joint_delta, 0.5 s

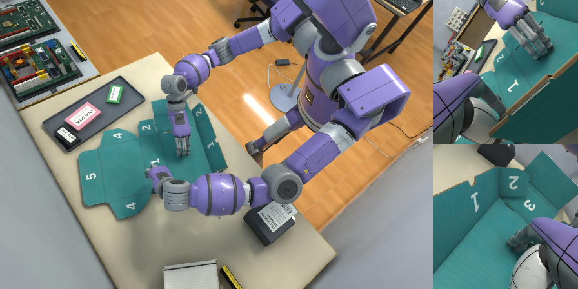R joints 63 27 -42 87 72 -75 -55, 510 -55 14, 10 3 -99, 3 100 3, 96, tips 15 -14 121, 21 106 124, 4 106 125, -13 107 122. L joints 83 21 -43 50 82 -74 -83, 641 119 58, 24 -3 -97, 0 100 -3, 17, tips 15 -47 122, 21 -57 126, 7 -99 128, -12 -96 125. Torso joints 454. Base. Camera 667 467 960, -26 -42 -87, -93 35 10

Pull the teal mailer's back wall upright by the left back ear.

R489497498482502509484494t504505501i500500500m500496501r500500500 L493554424711413472688485t506467479i498530485m500500500r500500500 T499 B500500500
